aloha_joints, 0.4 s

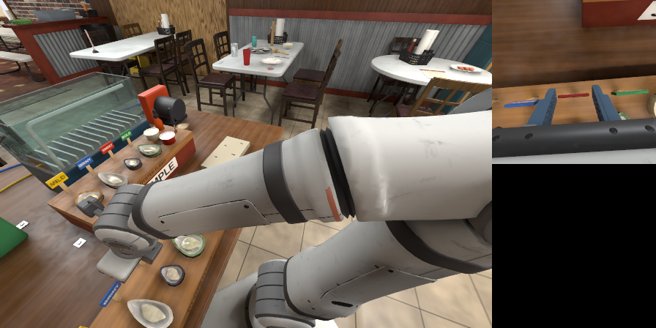R joints -57 -22 140 -6 37 13, 249 265 76, 29 32 -90, 74 -67 -1, 50. Torso joints 261. Base. Camera -1 115 498, 67 -31 -68, -42 -91 0
[-0.997, -0.384, 2.440, -0.108, 0.646, 0.235, 0.46, 0.261, 0.000, 0.000, 0.000]

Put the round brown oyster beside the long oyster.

[-0.993, -0.407, 2.393, -0.097, 0.715, 0.218, 0.46, 0.261, 0.000, 0.000, 0.000]
